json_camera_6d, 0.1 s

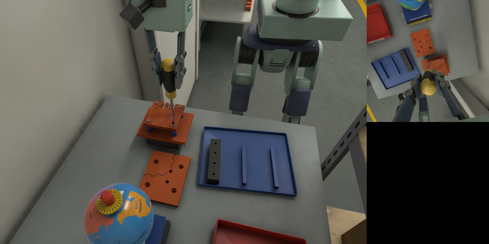R -32 -99 527, 3 66 75, -97 -17 19, 32. Base. Camera 589, -3 -66 -75
{"arm": {"position": [-0.032, -0.099, 0.527], "rotation": [-0.254, 0.727, -0.638, -0.967, -0.173, 0.188], "gripper": 0.032}, "base": [0.000, 0.000, 0.000]}

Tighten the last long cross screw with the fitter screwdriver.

{"arm": {"position": [-0.035, -0.098, 0.528], "rotation": [-0.653, 0.573, -0.496, -0.757, -0.477, 0.446], "gripper": 0.023}, "base": [0.000, 0.000, 0.000]}
